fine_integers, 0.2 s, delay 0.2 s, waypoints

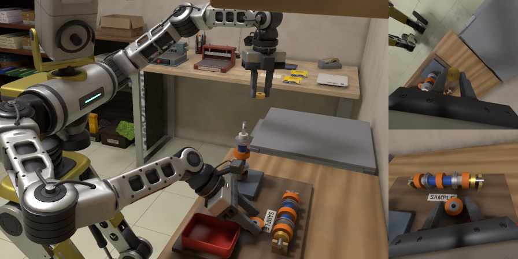R 589 -121 35, 75 16 -64, 21 -98 0, 54. L 538 198 234, 0 0 -100, 90 44 0, 29. Base. Camera 648 -786 554, -27 87 -41, 95 31 2
58929,-12129,3546,-27545,-2935,-12853,5378,53757,19814,23424,16609,26646,35,2896,0,0,0

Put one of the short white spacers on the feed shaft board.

54011,-6914,12485,-27610,-2794,-12815,5378,53782,19891,23375,16677,26630,90,14,-57,-7,4
